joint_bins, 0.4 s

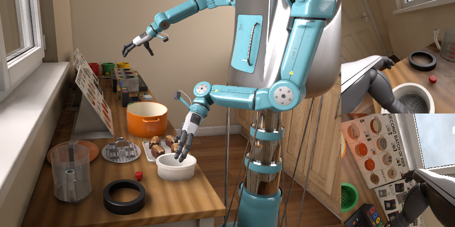R joints 2 93 -25 89 58 -25 5, 430 -643 1042, 8 -47 -88, 98 17 0, 96, tips 15 -29 113, 21 122 114, 4 123 115. L joints 5 0 -45 85 -43 -90 136, 385 107 828, 46 -8 -89, -17 -99 0, 96, tips 15 29 113, 21 -122 113, 4 -123 115. Torso joints 437. Base. Camera 606 1079 1269, -19 -93 -30, -98 20 2

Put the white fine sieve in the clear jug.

128 129 127 129 128 129 130 255 128 128 128 128 128 128 128 128 128 128 128 128 128 128 128 128 255 128 128 128 128 128 128 128 128 128 128 131 105 133
